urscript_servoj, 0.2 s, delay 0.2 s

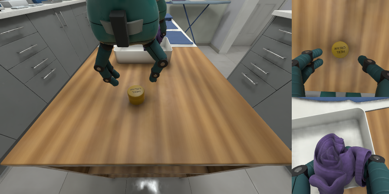R joints 89 18 -72 48 60 -71 150, 667 -32 83, 41 -8 -91, -14 -99 2, 25, tips 0 -26 146, 12 16 147, -12 16 147. L joints 108 38 -102 120 -103 65 18, 373 28 94, 22 0 -98, 1 -100 0, 72, tips 0 45 145, 12 -44 146, -12 -44 146. Torso joints 479. Base. Head 0 48. Camera 187 0 231, 67 0 -74, 0 -100 0
servoj([1.5508, 0.3110, -1.2631, 0.8401, 1.0517, -1.2419, 2.6232]) # right
rq_move(204) # right
set_thumb([0.000, -0.026, 0.146]) # right
set_index([0.012, 0.016, 0.147]) # right
set_middle([-0.012, 0.016, 0.147]) # right
servoj([1.8913, 0.6646, -1.7715, 2.0877, -1.7999, 1.1358, 0.3118]) # left
rq_move(110) # left
set_thumb([0.000, 0.045, 0.145]) # left
set_index([0.012, -0.044, 0.146]) # left
set_middle([-0.012, -0.044, 0.146]) # left
set_torso([0.479])
set_base([0.000, 0.000, 0.0000])
set_head([0.0002, 0.8388])

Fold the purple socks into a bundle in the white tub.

servoj([1.4981, 0.2338, -1.2685, 0.7032, 1.0162, -1.1523, 2.5819]) # right
rq_move(209) # right
set_thumb([0.000, -0.024, 0.145]) # right
set_index([0.012, 0.014, 0.146]) # right
set_middle([-0.012, 0.014, 0.146]) # right
rq_move(109) # left
